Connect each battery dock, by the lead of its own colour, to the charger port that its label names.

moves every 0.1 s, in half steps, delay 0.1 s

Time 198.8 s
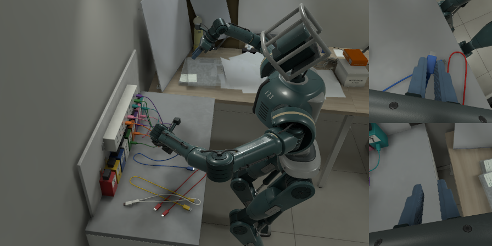C541 R518736649443582508513500599022e612727667 L504771511537582543576500434012e536713434

L485492494500462500500
L485494494500462500500
L485496492500460500500e523486473
L485498492500462500500e521488475
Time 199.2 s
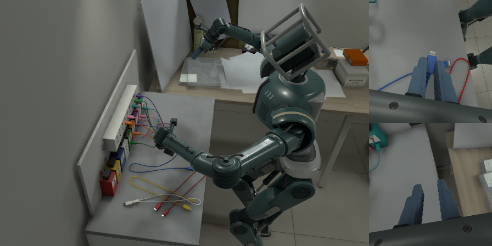C541 R518736649443582508513500599022e611727667 L501769509524582552591500459012e541712428

L483498494500462500500e517492480
L485500496500462500500
L485500494500460500500
L483500494500462500500
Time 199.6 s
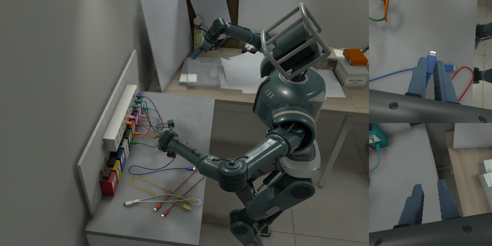C541 R518736649443582508513500599022e612725667 L498769508508582557599500486012e545710423

L483500494500462500500
L483500496500462500500
L483502496498460500500
L483504496498462500500e506482497
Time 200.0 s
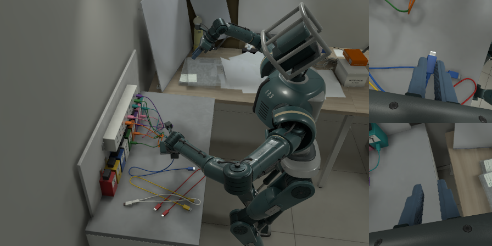C541 R518736649443582508513500599022e612725667 L494769507491582557599500515012e548709421

L484504498500462500500e504480499
L484504498500462500500
L484504498500460500500
L483504496500460500500
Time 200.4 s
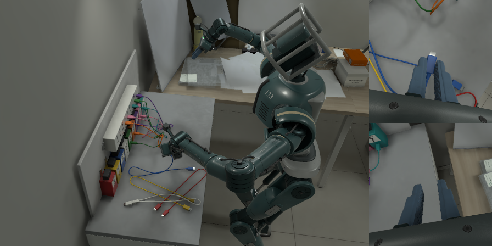C541 R518736649443582508513500599022e612726667 L491770506476582552591500542012e548705421

L485506496500460500500
L484506498500460500500
L484506498500460500500
L484506498500462500500
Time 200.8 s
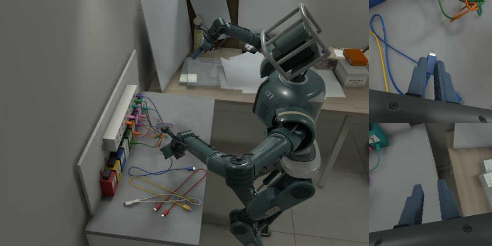C541 R518736649443582508513500599022e612726667 L487771506462582543575501566012e547703423

L484508498500460500500e483492520
L484508498500460500500e479496525
L484506498500460500500
L484506500500460500500
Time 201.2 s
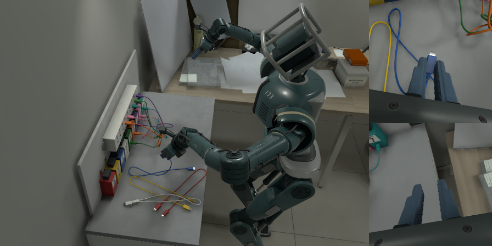C541 R518736649443582508513500599022e612726667 L484773505451582530553501585012e543703427

L484508500500460500500
L482508500500462500500
L476512499500462500500
L458518501500468500500
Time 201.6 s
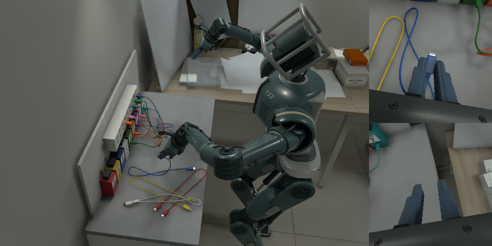C541 R518736649443582508513500599022e612726667 L480774505444582515527501596012e538705433

L438530504500476500500e468512549
L420542508500486500500
L411548514
L409546514
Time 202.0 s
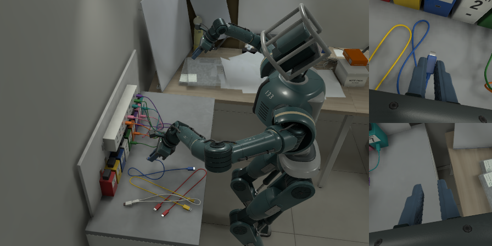C541 R518736649443582508513500599022e612726667 L468780506443582506512501599012e532707441

L415538511
L434526507e484518545
L456514504e488510532
L478504501
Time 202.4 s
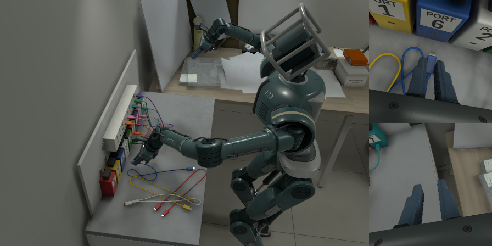C541 R518736649443582508513500599022e612726667 L450788509443582506512501599012e527714454

hold
L498500500
hold
hold
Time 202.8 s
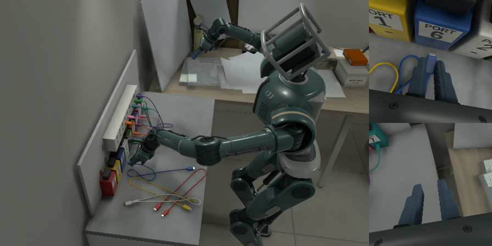C541 R518736649443582508513500599022e612726667 L448789509442581506512501599012e527715455

L494498499500498500500
L486498498
L484500498
L488502502
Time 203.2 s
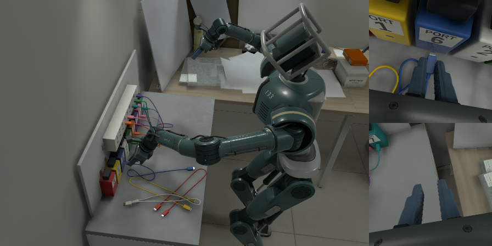C541 R518736649443582508513500599022e612726667 L446789508442582506511501599012e526716456

L490502501
L492504501
L490502499
L486502500
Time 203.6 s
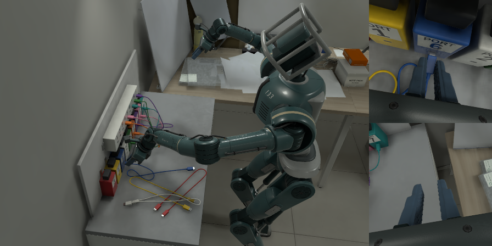C541 R518736649443582508513500599022e612726667 L444789509443582506511501599012e526716457

L480502501
L478502503
L474502503
L472502504
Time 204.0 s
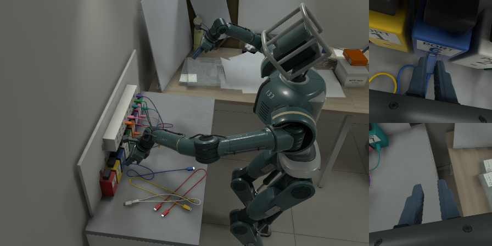C541 R518736649443582508513500599022e612726667 L443789509444583505511501599012e525717459

L476500503501500504500
hold
L476500503
hold
L478500503
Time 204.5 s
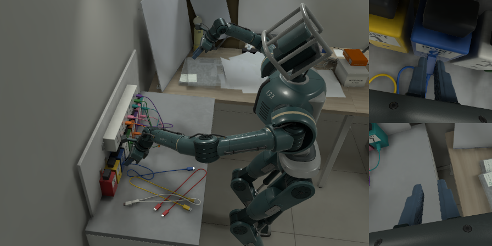C541 R518736649443582508513500599022e612726667 L443789509445583505511501599012e525718460

L488500502
L498500500
L502500500
L500500500500500502510
